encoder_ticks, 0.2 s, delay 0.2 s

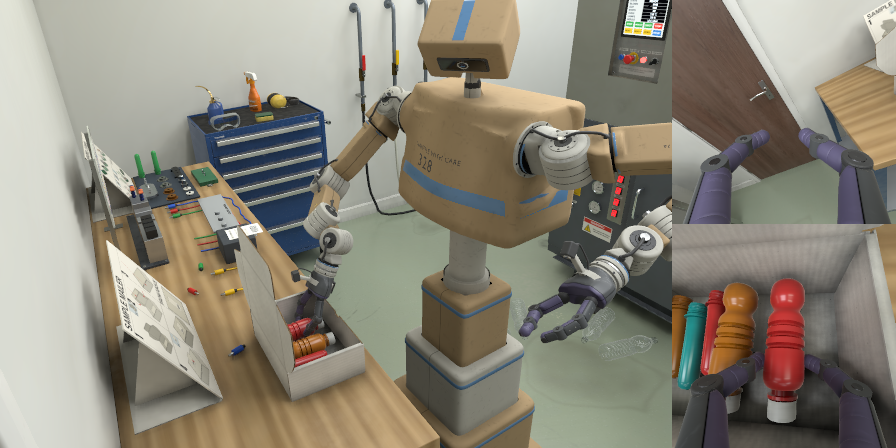R joints 44 16 -67 85 -46 -65 -151, 468 -93 38, 53 7 -84, -8 -99 -13, 40, tips 0 -28 146, 0 28 146. L joints 62 127 -114 144 30 -9 131, 312 478 322, 96 -1 -29, -14 -89 -43, 32, tips 0 25 146, 0 -24 147. Torso joints 630. Base. Camera 884 895 865, -42 -78 -45, -86 51 -7
2549,2226,1286,3020,1521,1314,330,40,0,-28,146,0,28,146,2754,3495,749,3691,2392,1941,3536,32,0,25,146,0,-24,147,630,0,0,2048

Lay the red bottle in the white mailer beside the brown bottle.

2551,2230,1271,3015,1542,1327,323,47,0,-33,146,0,33,146,2754,3495,750,3691,2391,1941,3536,32,0,25,146,0,-24,147,630,0,0,2048
